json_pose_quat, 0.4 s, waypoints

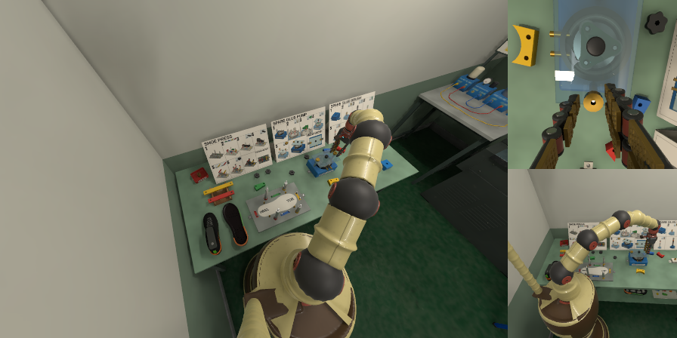R 647 -482 148, 0 0 -100, 95 31 0, 33. Base. Camera 50 172 1014, 54 -10 -84, -18 -98 0
{"arm": {"position": [0.647, -0.482, 0.148], "rotation": [0.001, -0.588, -0.809, 0.002], "gripper": 0.033}, "base": [0.000, 0.000, 0.000]}

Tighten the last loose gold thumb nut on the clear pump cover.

{"arm": {"position": [0.648, -0.482, 0.148], "rotation": [0.005, -0.148, -0.989, 0.005]}}
